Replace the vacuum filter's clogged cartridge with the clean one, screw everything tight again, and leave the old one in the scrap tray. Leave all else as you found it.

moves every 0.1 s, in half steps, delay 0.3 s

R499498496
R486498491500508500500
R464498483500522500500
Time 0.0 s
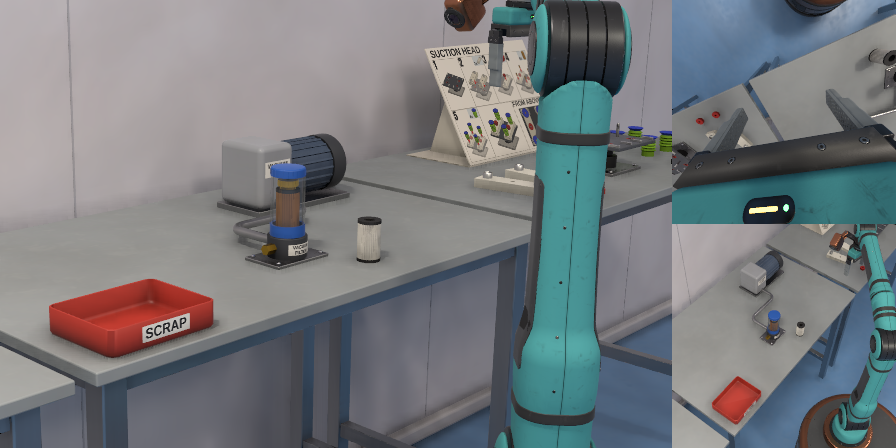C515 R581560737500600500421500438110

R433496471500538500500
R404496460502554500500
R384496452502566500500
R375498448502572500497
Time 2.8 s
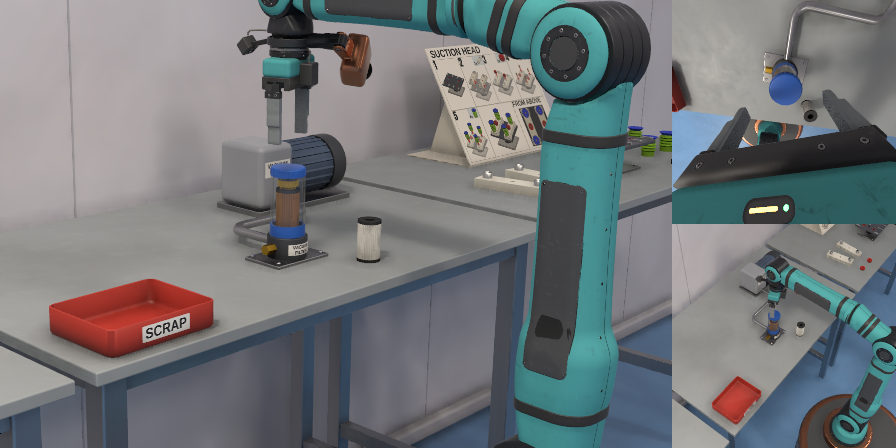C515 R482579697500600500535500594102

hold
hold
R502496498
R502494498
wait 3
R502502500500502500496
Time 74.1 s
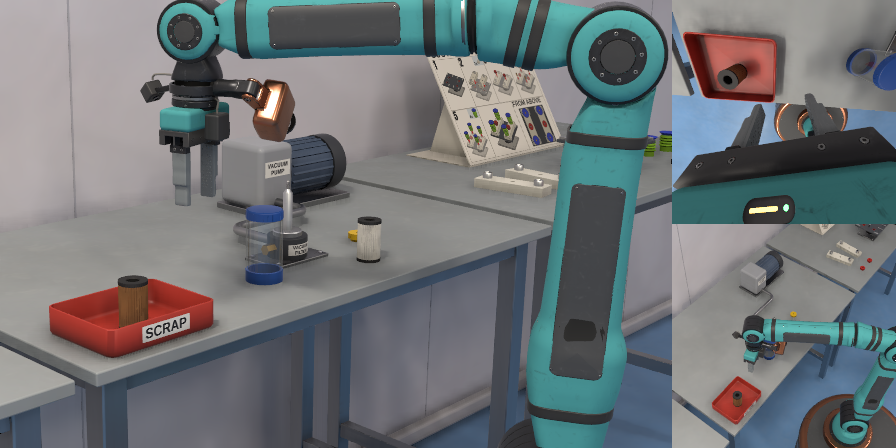C515 R457589631500600499545501590057

R596500603502534500500
R596500603502534498500
R594498603502536498500
R596498603502536498500
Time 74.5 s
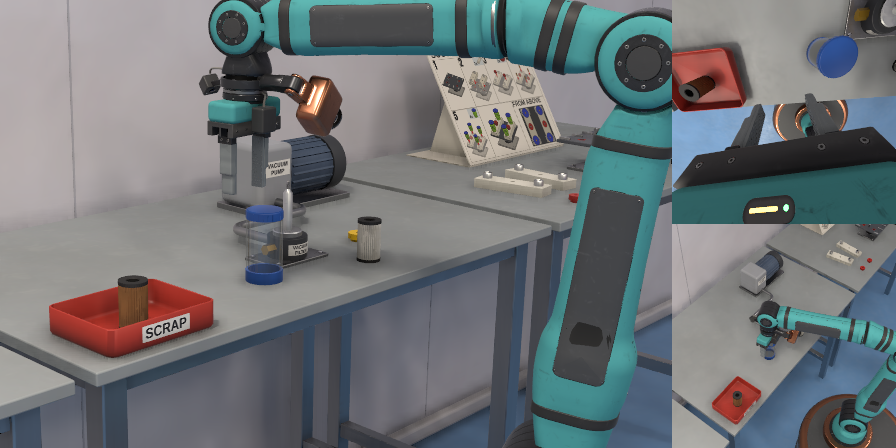C515 R473589648499600499560501580060

R596500603502536500500
R596500603502536500500
R594500603502538500500
R594502603502538498500
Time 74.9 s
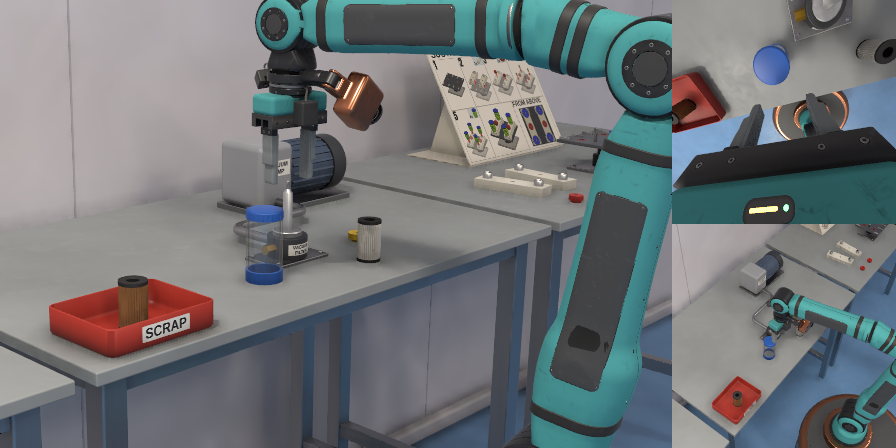C515 R488589666500600499575501566060

R592512602502536498500
R589528596502534498500
R573556581502528498500
R557580562502522498500
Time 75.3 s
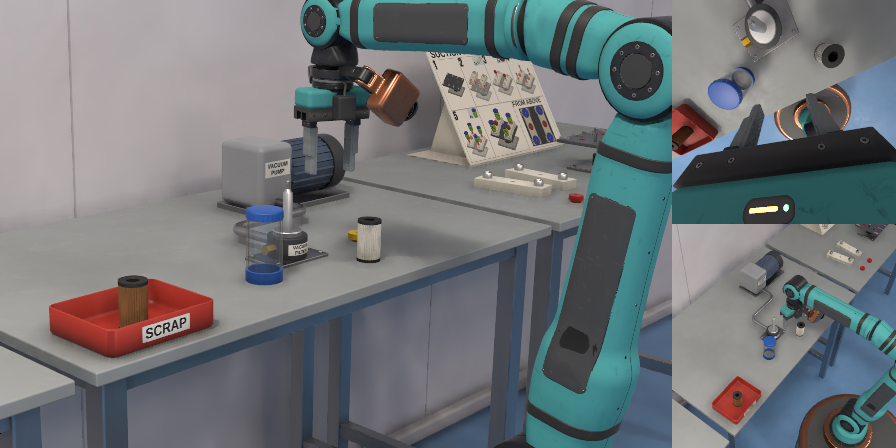C515 R503589683499600499587501549060

R536586538
R520576516
R509548504
hold
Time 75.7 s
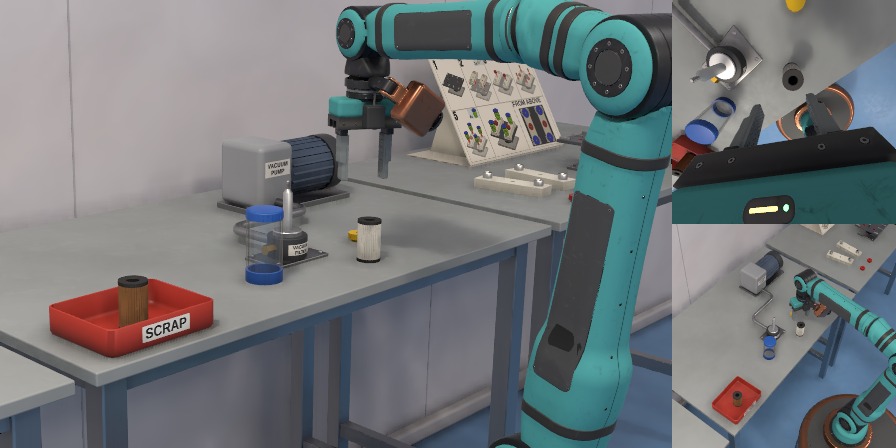C515 R515598696499600499594501535060

hold
hold
hold
R502520498
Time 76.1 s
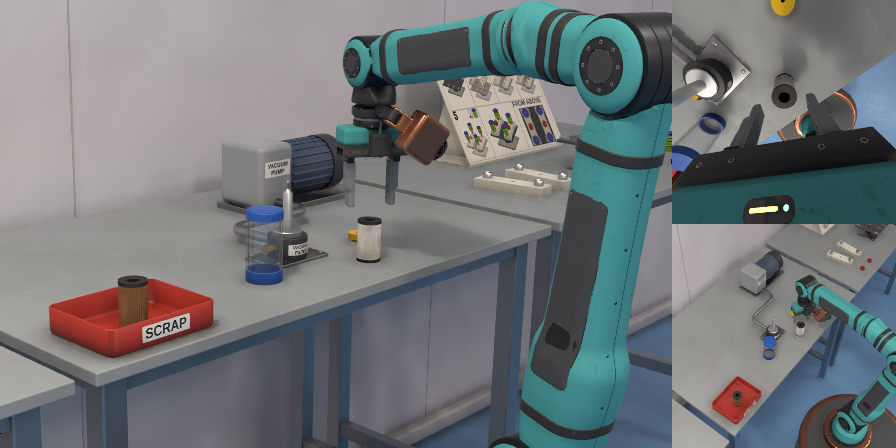C515 R516606698500600500594500534060

R502542498
R504560497
R502566500
R502556500
R502544498
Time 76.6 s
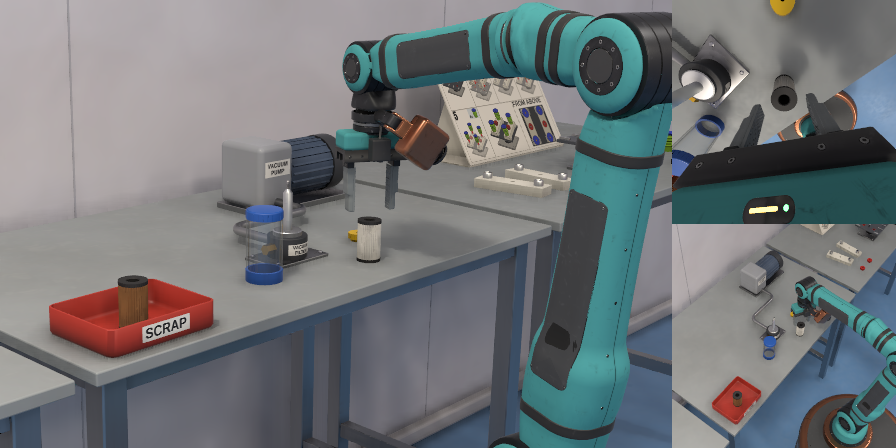C515 R516611698500600500594500534060

R502524498
hold
hold
hold
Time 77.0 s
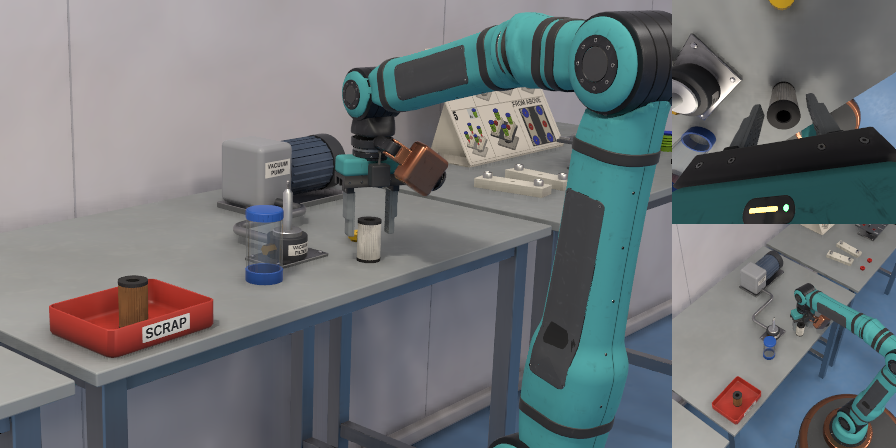C515 R517620698500600500594500534060

R500498498502502500471
hold
hold
R502498500500500500500
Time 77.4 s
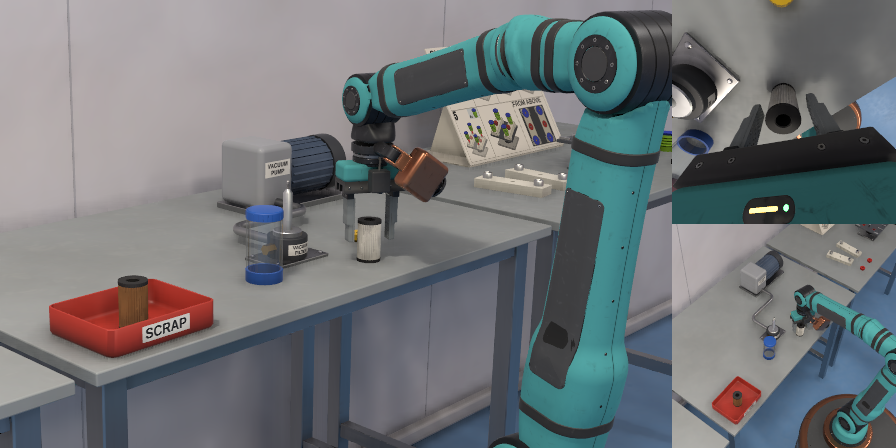C515 R517621698500600500594500534058

hold
hold
hold
R500470498
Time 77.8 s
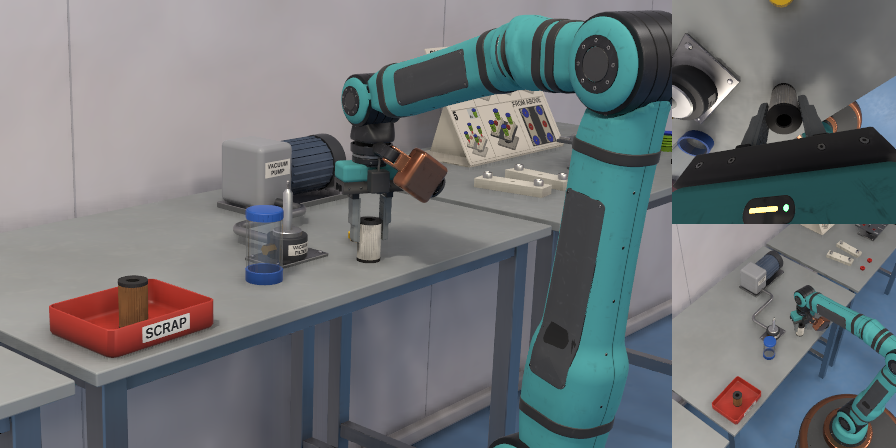C515 R516621698500600500594500533039

R500440498
R502402498
R500380498
R494364499500498500500
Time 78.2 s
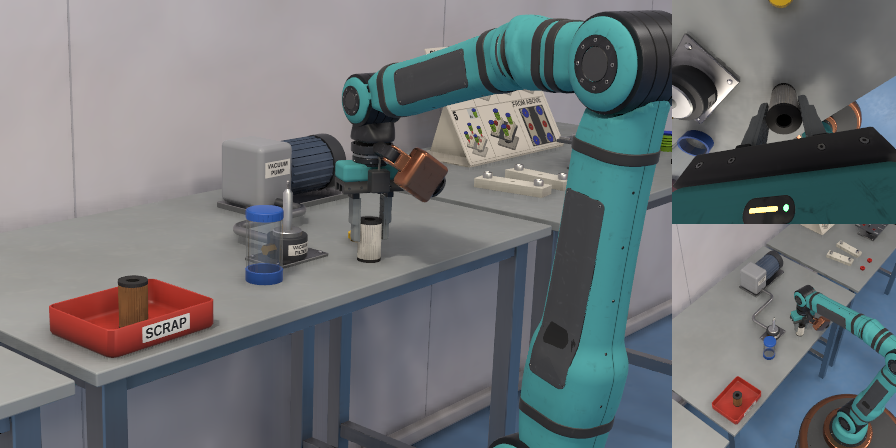C515 R516619698500600500594500533039

R482362500500496500500
R455376499500490500500
R426396499500484500500
R394428499500480500500
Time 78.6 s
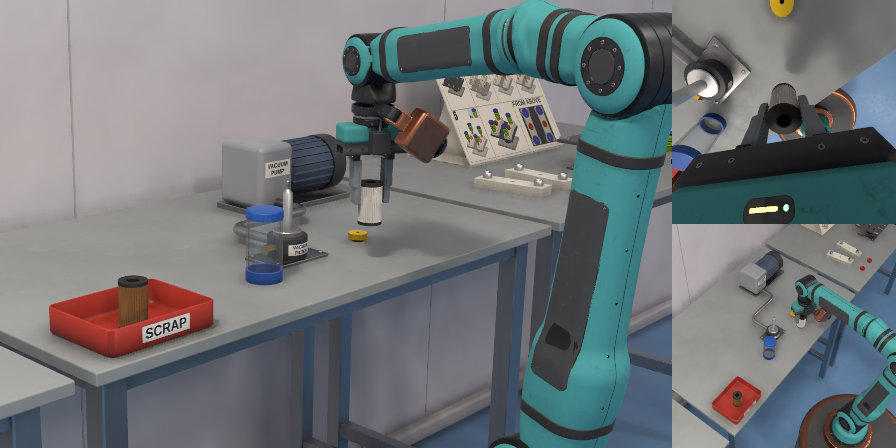C515 R516599698500600500594500534039

R375456499498476502500
R371478497498476502500
R381492497500478502500
R412512497
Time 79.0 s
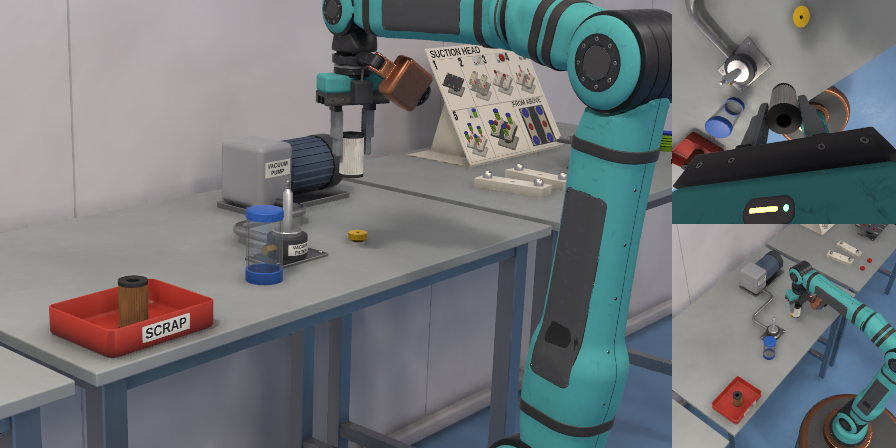C515 R503583698501600501591499542039

R444526497500492502500
R473524499
R489514498
R498504498500498500500
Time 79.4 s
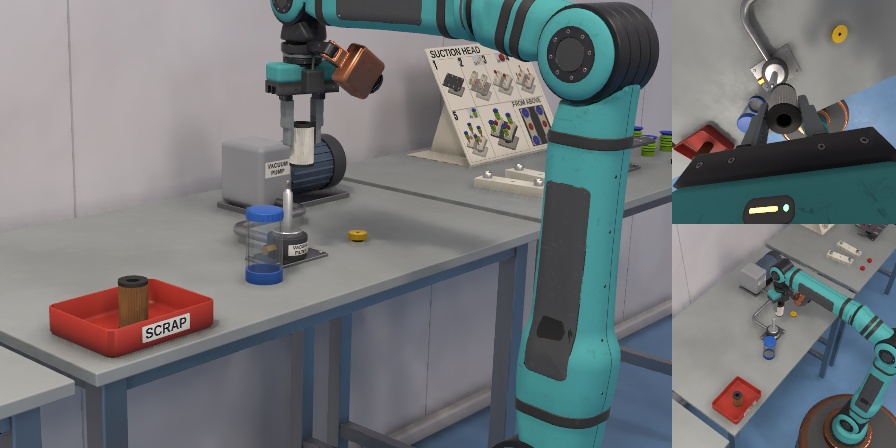C515 R485582697501600501586499552039

hold
hold
hold
R500512500
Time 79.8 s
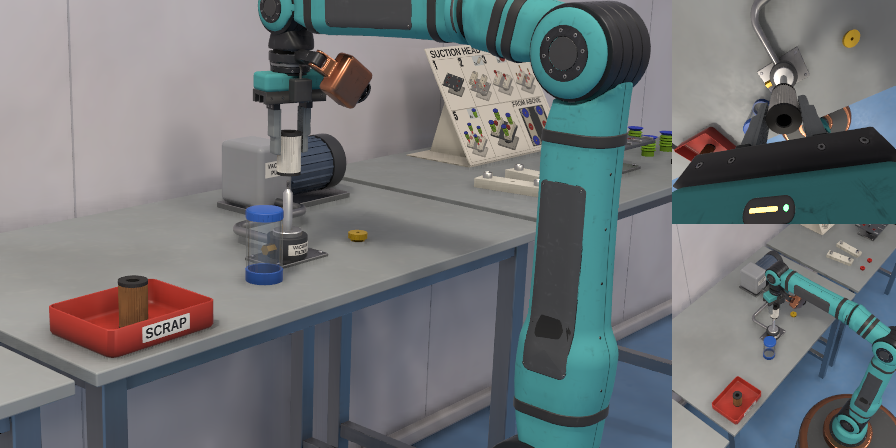C515 R483585697500600500585500553039

R500528500
R502546500
R502556498
R502564498
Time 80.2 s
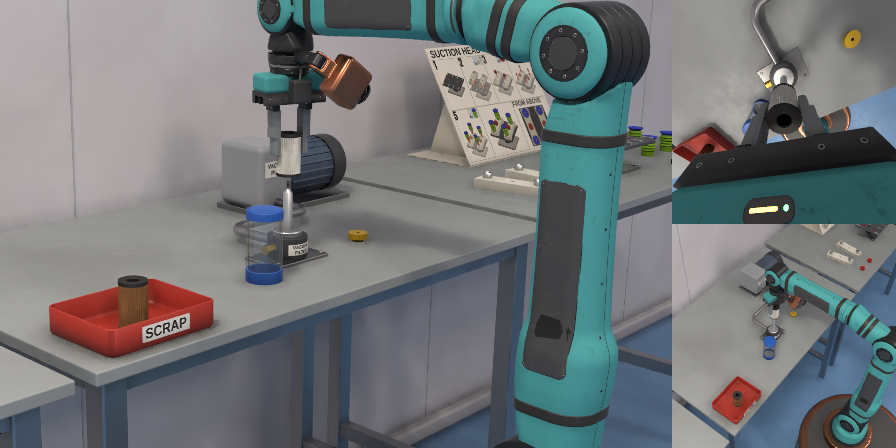C515 R482587698500600500585500553039

R502570498
R502570500
R502564500
R502550500
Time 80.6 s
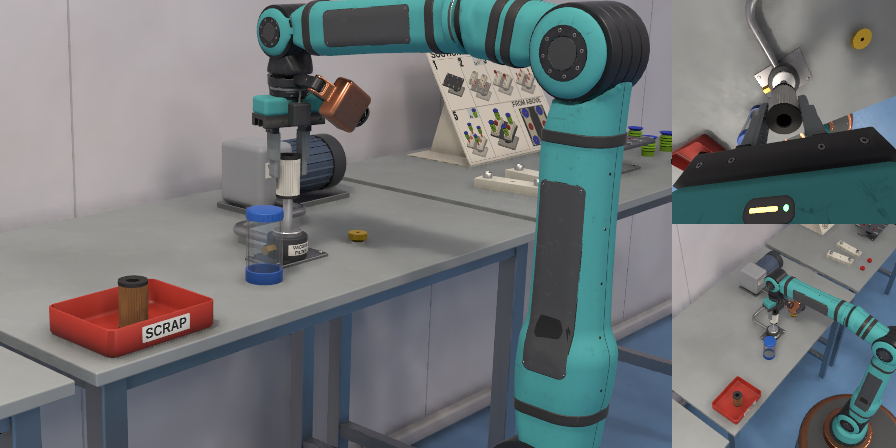C515 R482598697500600500585500553039

R502536498
R502520498
hold
hold
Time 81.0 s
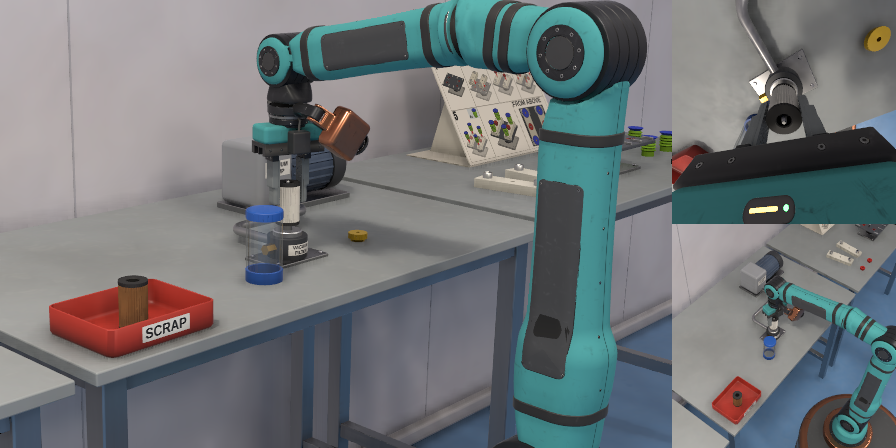C515 R482607698500600500585500553039

hold
R502500500500500500517
hold
hold
hold
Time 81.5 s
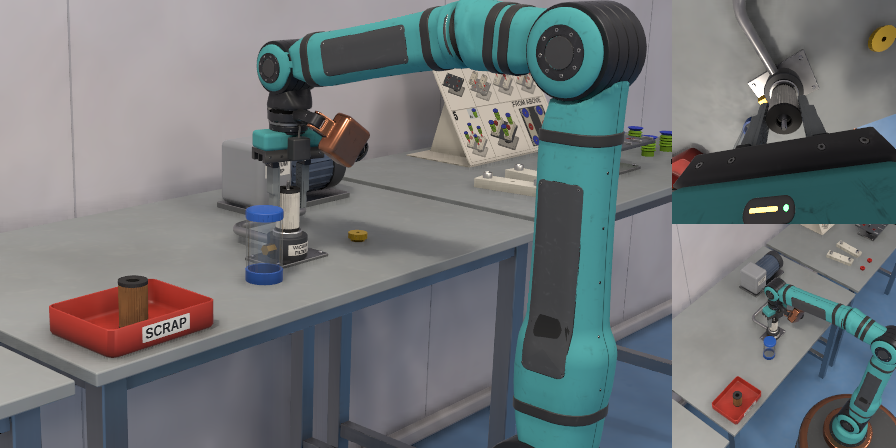C515 R482608698500600500585500553040

R502496498
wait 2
R502472500
R502446500
R504416501
R510406508500504500500
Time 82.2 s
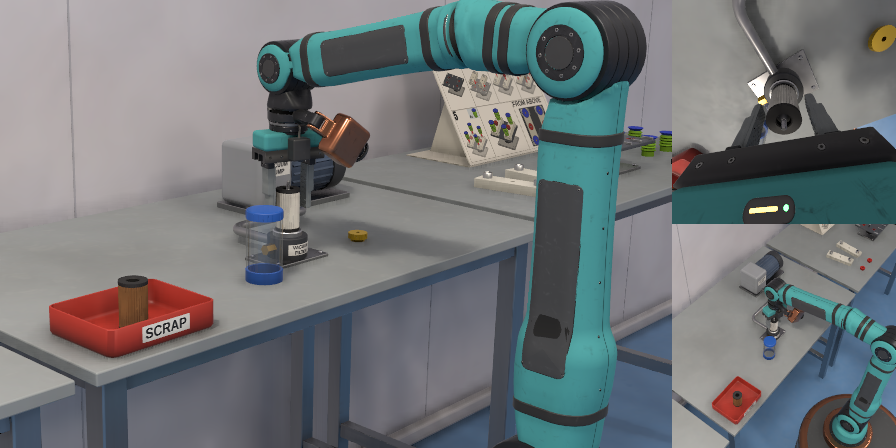C515 R482608697500600500585500553056

R527420525500508500500
R548446547500514500500
R571472569500522500500
R589488586500526500500
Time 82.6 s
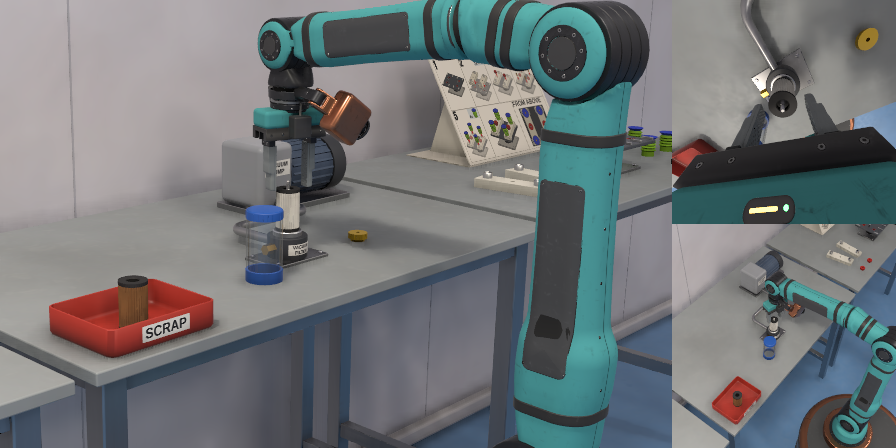C515 R483596698500600500585500552056

R599496594500528500500
R601500596500528500497
R593512589502528500497
R581528580502524500500
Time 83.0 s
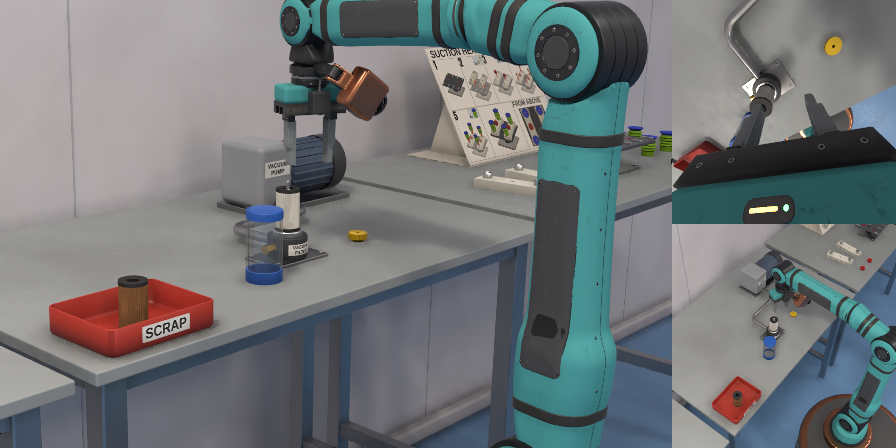C515 R495591710500600500591500541056

R558556556502516498500
R535582532502510498500
R517606513
R507618503
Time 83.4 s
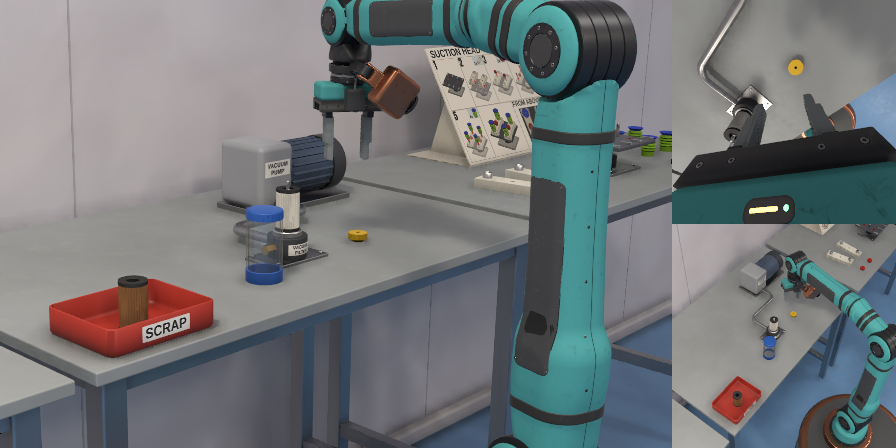C515 R509594725499600500596501527053

R502608500
R500586498500500500500
R502552498
hold
